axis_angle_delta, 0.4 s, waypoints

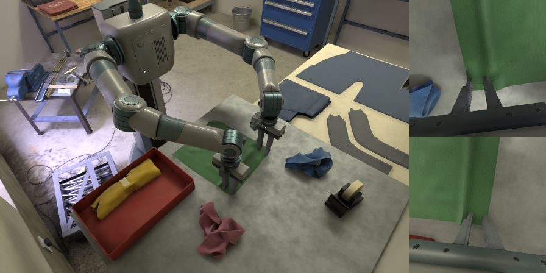R 779 -181 14, 0 0 -100, 100 8 0, 26. L 753 65 14, 0 0 -100, -100 -8 0, 27. Base. Camera 1126 -593 887, -51 45 -73, 70 71 -5

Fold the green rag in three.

right position: 0.4 0.1 -0.4; rotation: -0.87 0.49 -0.04 0.3; gripper: 4.1
left position: 0.4 0.0 -0.4; rotation: 0.69 -0.71 -0.17 0.1; gripper: 4.1
base: 0.0 0.0 0.0
